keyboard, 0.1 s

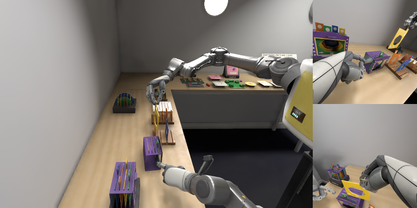R 6 376 757, 0 76 -65, -98 -12 -14, 0, tips 17 43 134, 25 57 135, 7 57 135, -11 46 60. L 88 569 521, 12 64 76, 99 1 -16, 0, tips 27 -85 102, 31 -119 131, 6 -43 70, -10 -40 64. Base. Camera 1496, 1 46 89, 100 -2 0

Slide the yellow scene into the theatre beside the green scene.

R> a4 f1 s4
